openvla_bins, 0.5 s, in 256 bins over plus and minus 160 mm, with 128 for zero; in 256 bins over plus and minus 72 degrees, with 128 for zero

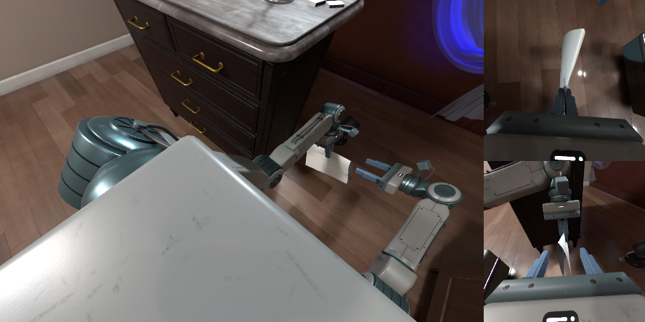R 482 22 647, -55 -41 73, 80 -52 31, 61. L 402 -29 763, 26 75 61, -80 52 -31, 2. Camera 1026, 0 -51 -86

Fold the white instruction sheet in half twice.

128 110 98 128 128 128 142 128 111 98 128 128 128 0
